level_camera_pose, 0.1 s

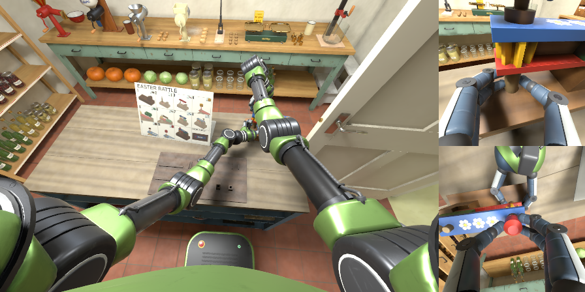R 203 632 625, 0 100 0, -96 0 28, 20, tips 0 -19 145, 12 18 146, -12 18 146. L 199 743 620, 45 34 83, 88 0 -48, 19, tips 0 19 145, 12 -18 146, -12 -17 145. Base. Camera 820, 0 84 54, 100 0 0
R551658406500600500404500528020t500500500i500500500m500500500 L550686405545534583588500452019t500500500i500500500m500500500 B500500500

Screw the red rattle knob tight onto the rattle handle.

R551658406500600500403500525005t500506498i500495499m500495499 L550686405544534583588501453004t500481493i500517493m500515494
